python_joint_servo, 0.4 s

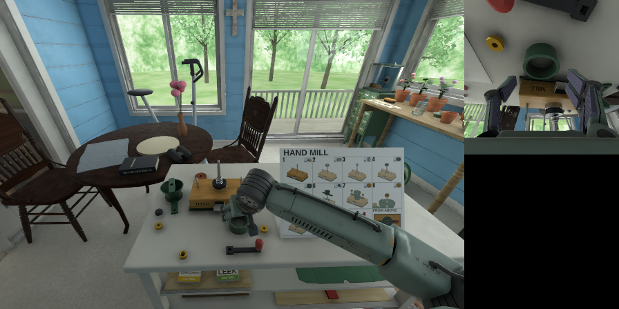R joints 68 92 -79 134 77 -76 48, 682 37 69, 47 17 -86, -34 94 0, 90. Torso joints 596. Base. Camera 246 10 551, 86 10 -50, 12 -99 0
arm.servo_j([1.186, 1.610, -1.376, 2.336, 1.349, -1.319, 0.844])
arm.gripper.move(0.090)
torso.move(0.596)
base.move(0.000, 0.000, 0.000)

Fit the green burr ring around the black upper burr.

arm.servo_j([1.186, 1.600, -1.396, 2.338, 1.331, -1.314, 0.845])
